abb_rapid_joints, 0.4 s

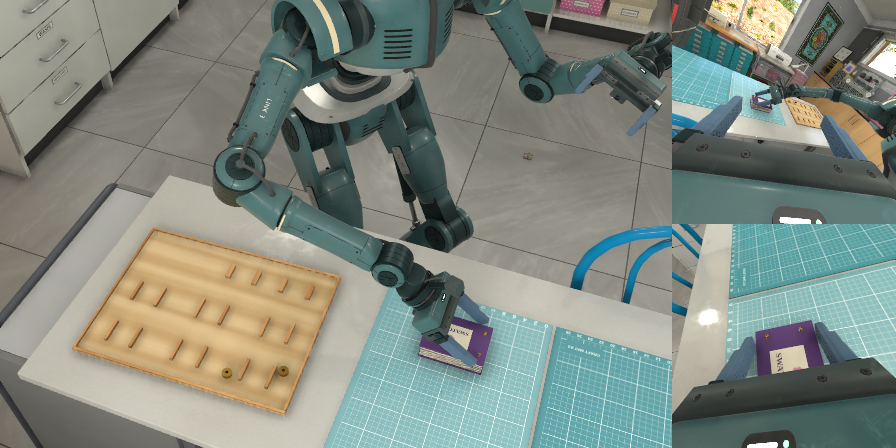R joints 61 56 -84 89 -111 21 4, 596 -241 47, 65 42 -63, 56 -83 2, 83. L joints 24 20 11 106 -80 88 -27, 464 168 287, 23 -97 -7, -92 -24 32, 110. Torso joints 339. Base. Camera 1038 -866 1136, -55 40 -74, 58 81 0
T_ROB_R: MoveAbsJ [61.1,56.1,-83.7,89.3,-110.5,21.4,3.9], vmax, fine, tool0;
T_ROB_R: g_MoveTo 83.1;
T_ROB_L: MoveAbsJ [24.5,20.1,11.1,106.4,-79.6,87.5,-27.1], vmax, fine, tool0;
T_ROB_L: g_MoveTo 110.0;
Set_torso [339.4];
Set_base [0.0,0.0,0.0];

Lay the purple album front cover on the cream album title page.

T_ROB_R: MoveAbsJ [60.8,55.9,-83.7,89.0,-110.6,21.1,3.8], vmax, fine, tool0;
T_ROB_R: g_MoveTo 95.1;
